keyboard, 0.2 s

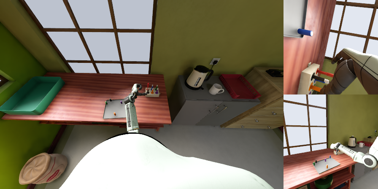R 11 732 634, 76 46 45, -47 -7 88, 65, tips 19 -1 149, 19 113 150, 8 52 89, -13 48 80. Camera 1650, 0 79 62, 100 0 0

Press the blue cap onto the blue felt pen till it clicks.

> a16 r1 s5 k4 j6 x12 thumb 0 7 0 index 0 -7 0
